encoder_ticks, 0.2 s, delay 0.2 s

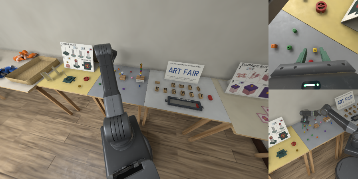R joints 5 73 34 30 80 73, 763 -12 71, -4 50 -86, 100 8 0, 44. Torso joints 497. Base. Camera -95 -27 733, 59 -22 -77, -35 -94 0
2109,2880,2431,2390,2962,2877,44,497,0,0,2048

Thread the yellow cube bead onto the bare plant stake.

2104,2903,2408,2390,2965,2873,44,497,0,0,2048
